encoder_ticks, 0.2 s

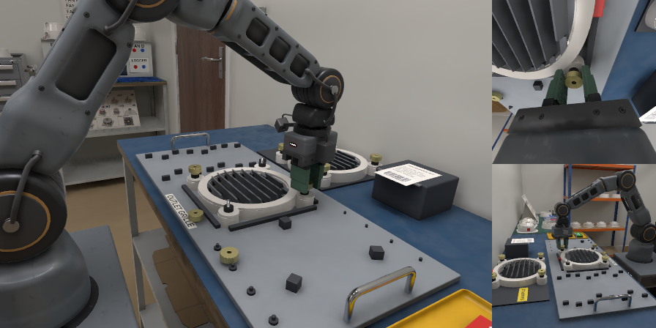R joints -1 26 95 0 60 -99, 535 13 862, -2 0 -100, 98 19 -1, 27. Torso joints 361. Base. Camera 132 -475 1129, 45 82 -35, 88 -47 3
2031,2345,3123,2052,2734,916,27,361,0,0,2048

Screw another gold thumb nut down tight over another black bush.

2031,2345,3124,2050,2732,1230,0,361,0,0,2048
